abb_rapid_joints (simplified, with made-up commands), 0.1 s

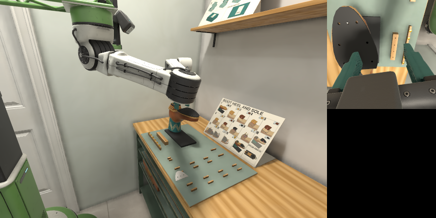R joints 58 76 -90 132 79 -98 151, 746 -3 1089, 1 0 -100, -98 -22 -1, 76. Torso joints 556. Base. Camera 287 -680 1365, 42 84 -35, 90 -44 2
MoveAbsJ [58.1,76.4,-90.4,132.0,79.0,-98.5,150.6], v10, fine, tool0;
g_MoveTo 76.1;
Set_torso [556.3];
Set_base [0.0,0.0,0.0];

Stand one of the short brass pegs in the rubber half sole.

MoveAbsJ [60.5,75.5,-95.3,140.2,76.7,-97.8,144.0], v400, fine, tool0;
g_MoveTo 70.1;
Set_base [0.1,0.0,0.0];
